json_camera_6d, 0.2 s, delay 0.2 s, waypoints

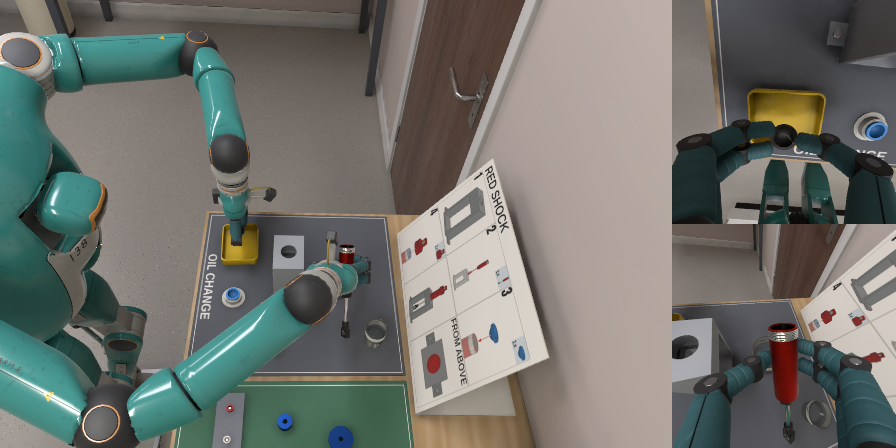R 18 76 977, 25 -14 96, 97 6 -24, 23, tips 0 -20 144, 12 20 146, -12 20 146. L -212 15 1134, -8 61 79, 8 79 -61, 20, tips 0 20 129, 12 -17 131, -12 -18 131. Base. Camera 972, 7 -62 -78
{"right": {"position": [0.018, 0.076, 0.977], "rotation": [0.021, -0.989, -0.148, 0.968, 0.058, -0.245], "gripper": 0.023, "thumb": [0.000, -0.020, 0.144], "index": [0.012, 0.020, 0.146], "middle": [-0.012, 0.020, 0.146]}, "left": {"position": [-0.212, 0.015, 1.134], "rotation": [0.994, -0.015, 0.107, 0.078, 0.791, -0.607], "gripper": 0.020, "thumb": [0.000, 0.020, 0.129], "index": [0.012, -0.017, 0.131], "middle": [-0.012, -0.018, 0.131]}, "base": [0.000, 0.000, 0.000]}

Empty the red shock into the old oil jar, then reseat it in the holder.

{"right": {"position": [0.018, 0.081, 0.979], "rotation": [0.025, -0.993, -0.113, 0.967, 0.053, -0.251], "gripper": 0.008, "thumb": [0.000, 0.005, 0.133], "index": [0.012, -0.001, 0.138], "middle": [-0.012, 0.000, 0.138]}, "left": {"position": [-0.212, 0.016, 1.135], "rotation": [0.993, -0.023, 0.114, 0.088, 0.788, -0.609], "gripper": 0.006, "thumb": [0.000, 0.018, 0.128], "index": [0.012, -0.016, 0.130], "middle": [-0.012, -0.016, 0.130]}, "base": [0.000, 0.000, 0.000]}
